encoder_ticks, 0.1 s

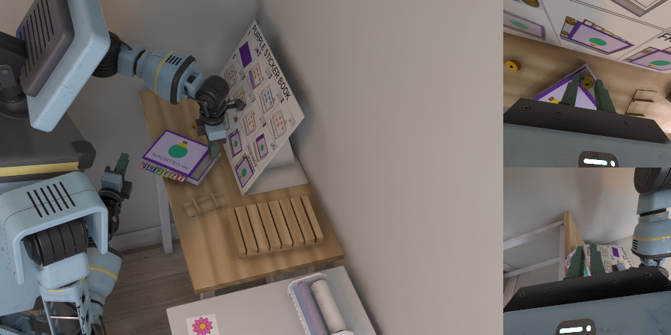R joints 16 12 -54 119 -31 -15 125, 341 107 889, 67 74 3, 5 -8 100, 12. L joints 106 9 -93 66 -97 83 41, 577 39 866, 0 1 -100, -28 -96 -1, 29. Torso joints 431. Base. Camera -68 -1040 2154, 40 55 -73, 83 -55 4
2230,2184,1430,3400,1700,1878,3473,12,3249,2155,994,2799,950,2996,2515,29,431,0,0,2048

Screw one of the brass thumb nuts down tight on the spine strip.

2227,2183,1431,3397,1699,1881,3474,12,3245,2152,993,2791,952,2997,2811,29,432,0,0,2048
